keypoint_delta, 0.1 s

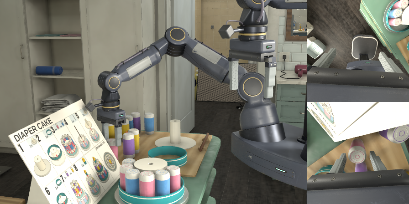R -162 477 1410, 0 100 0, -72 0 70, 59. L 233 200 969, 0 100 0, -50 0 87, 110. Base. Camera 576, 0 23 97, 100 2 0

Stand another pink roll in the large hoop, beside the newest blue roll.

R500502500500500500500500500 L500500500501500500501500500 B500500500
